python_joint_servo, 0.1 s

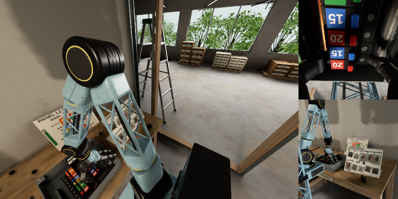R joints 16 20 31 140 -17 34 119, 412 78 89, -16 -3 -99, 1 -100 2, 69, tips 0 -48 175, 30 125 155, 0 44 177, -30 125 157. Torso joints 525. Base. Camera -12 129 835, 44 -70 -56, -84 -53 0
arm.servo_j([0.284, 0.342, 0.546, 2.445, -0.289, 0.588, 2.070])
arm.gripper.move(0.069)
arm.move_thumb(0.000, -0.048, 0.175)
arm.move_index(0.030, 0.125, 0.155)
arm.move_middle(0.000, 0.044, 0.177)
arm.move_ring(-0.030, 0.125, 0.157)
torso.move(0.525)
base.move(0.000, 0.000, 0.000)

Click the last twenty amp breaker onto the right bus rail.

arm.servo_j([0.292, 0.335, 0.553, 2.443, -0.277, 0.592, 2.060])
arm.gripper.move(0.084)
arm.move_thumb(0.000, -0.059, 0.175)
arm.move_index(0.030, 0.125, 0.157)
arm.move_middle(0.000, 0.054, 0.178)
arm.move_ring(-0.030, 0.127, 0.155)
